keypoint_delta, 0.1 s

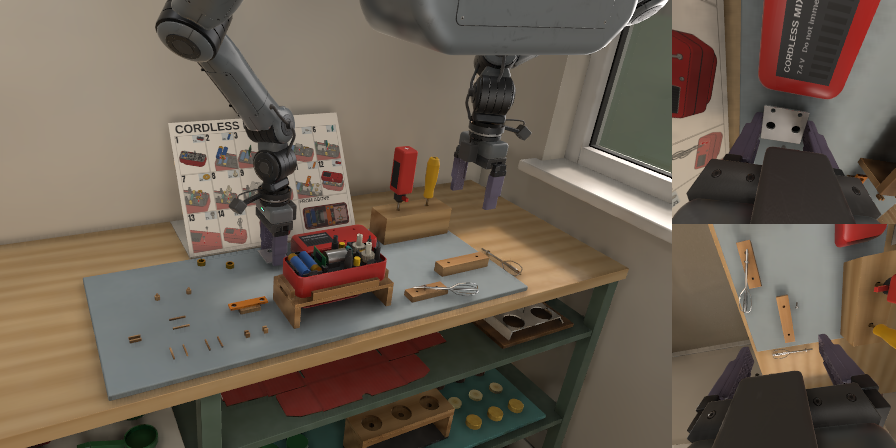R 321 442 1088, 0 100 0, -46 0 89, 94. L -93 611 1084, 1 100 0, 46 0 -89, 57. Base. Camera 642, 3 44 90, 100 -7 0

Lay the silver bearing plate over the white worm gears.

R500500500500499500500500500 L500492500496500507504500493 B500500500
